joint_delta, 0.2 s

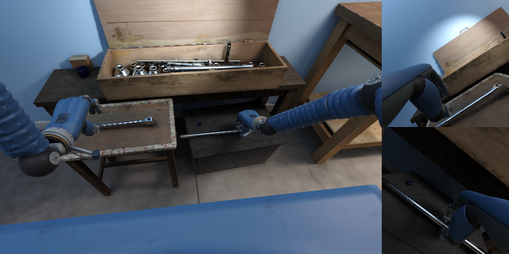R joints 74 36 42 71 -9 27 -50, 756 -398 337, 15 -5 -99, 99 8 15, 11, tips 29 52 199, 37 90 200, 7 87 201, -21 90 192. L joints 115 13 -3 131 -11 88 -6, 634 330 676, 57 1 -82, -82 -1 -57, 35, tips 26 -44 198, 37 -105 200, 7 -105 199, -22 -107 194. Torso joints 82. Camera 98 -10 1239, 62 -6 -78, -10 -99 0

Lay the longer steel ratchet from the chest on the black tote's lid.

R500498498500500505499494t500499500i500501500m500501500r500501500 L528504493471488374529501t500500500i500500500m500500500r500501500
